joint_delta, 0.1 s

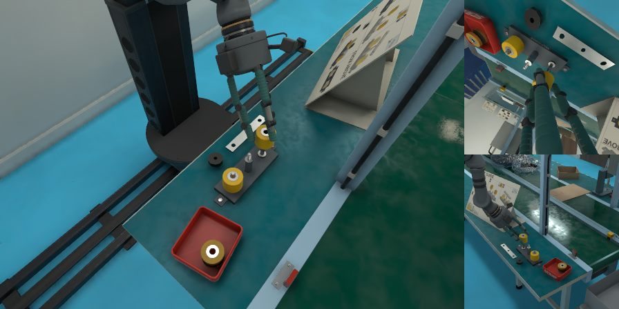R joints -11 59 40 138 -16 -42 102, 556 -225 843, 57 -23 -79, -73 29 -62, 47. Torso joints 730. Camera 742 -566 1299, -36 45 -82, 77 64 1

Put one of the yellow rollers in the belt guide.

R500503512497504490499494
